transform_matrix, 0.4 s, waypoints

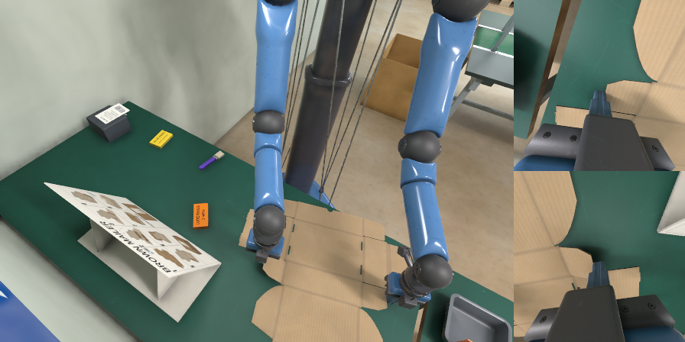R 540 -172 45, 0 -1 -100, -15 -99 1, 0. L 597 212 12, 0 1 -100, -15 -99 -1, 0. Base. Camera 859 -193 841, -63 -3 -78, -11 99 5
right matrix: 0.989 -0.150 -0.004 0.540 -0.150 -0.989 -0.011 -0.172 -0.002 0.011 -1.000 0.045; gripper: 0.000
left matrix: 0.989 -0.148 0.001 0.597 -0.148 -0.989 0.011 0.212 0.000 -0.011 -1.000 0.012; gripper: 0.000
base: 0.000 0.000 0.000

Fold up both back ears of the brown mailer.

right matrix: 0.989 -0.147 -0.002 0.545 -0.147 -0.989 0.002 -0.136 -0.002 -0.002 -1.000 0.067
left matrix: 0.989 -0.149 -0.002 0.597 -0.149 -0.989 -0.001 0.209 -0.002 0.002 -1.000 0.012
